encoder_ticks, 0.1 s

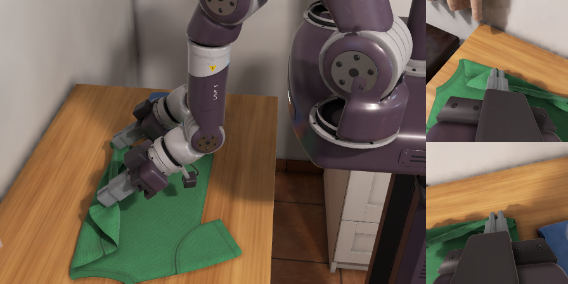R joints -23 31 93 44 -151 43 173, 504 -78 841, 81 -1 -59, -1 -100 0, 5. L joints -22 23 87 66 39 -52 -2, 471 141 872, 79 21 -58, 26 -96 1, 3. Torso joints 787. Base. Camera 196 883 1555, 9 -80 -59, -99 -11 0
1781,2397,3110,2545,330,2541,4014,5,1795,2311,3036,2802,2492,1458,2020,3,787,0,0,2048

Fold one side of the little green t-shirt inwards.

1794,2394,3094,2543,323,2511,4006,7,1854,2284,3027,2806,2374,1497,2008,0,787,0,0,2048
